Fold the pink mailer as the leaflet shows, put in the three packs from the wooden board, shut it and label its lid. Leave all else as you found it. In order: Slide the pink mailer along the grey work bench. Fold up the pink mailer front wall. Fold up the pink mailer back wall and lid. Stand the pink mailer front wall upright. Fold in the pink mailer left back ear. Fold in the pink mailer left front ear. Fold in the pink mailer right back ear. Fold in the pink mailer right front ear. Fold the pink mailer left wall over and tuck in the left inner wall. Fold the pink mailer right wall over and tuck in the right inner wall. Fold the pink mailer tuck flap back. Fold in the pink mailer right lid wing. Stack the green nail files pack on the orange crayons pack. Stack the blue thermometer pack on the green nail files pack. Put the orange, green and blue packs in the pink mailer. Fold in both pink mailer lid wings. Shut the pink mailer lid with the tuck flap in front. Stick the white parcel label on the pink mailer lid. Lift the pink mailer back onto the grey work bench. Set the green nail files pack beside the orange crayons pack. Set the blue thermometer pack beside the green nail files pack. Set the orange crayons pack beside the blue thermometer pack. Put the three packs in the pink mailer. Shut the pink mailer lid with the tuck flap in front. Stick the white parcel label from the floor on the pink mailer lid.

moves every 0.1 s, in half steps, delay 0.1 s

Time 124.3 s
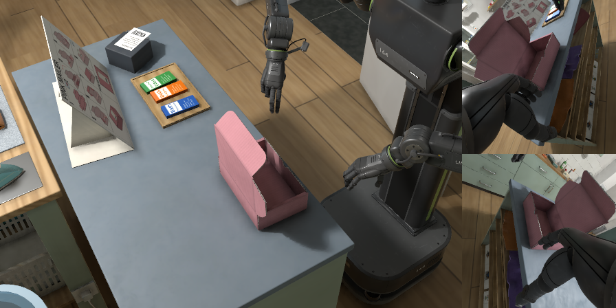C548 R518776551500600501482501402081t512490603i520589604m506589606r492534556l482533550e520730649 L572777472500600500598500482055t513495605i518427605m503427605r489426602l477425592e664728444

B506444564
B507440568
B507438570
B507439569
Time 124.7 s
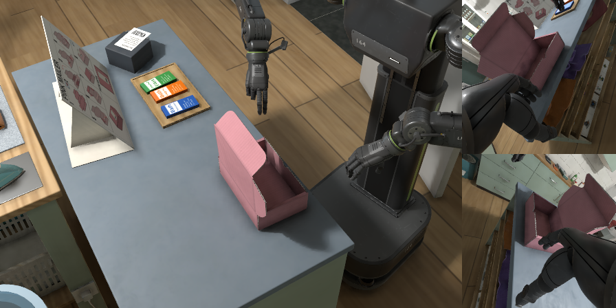C548 R506776549500600500501500400081t512490603i520589604m506589606r492534556l482533550e488730644 L574777482500600500600500501055t513495605i518427605m503427605r489426602l477425592e671728473

B506443565
B505449558
R504498499500502500500 B504457548
B503467537
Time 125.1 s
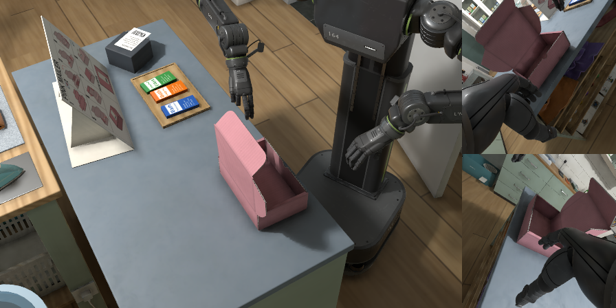C548 R495777545500600500520500402081t512490603i520589604m506589606r492534556l482533550e461730635 L574777492500600500598500520055t513495605i518427605m503427605r489426602l477425592e672728500

B502479524
B501491511
hold
hold
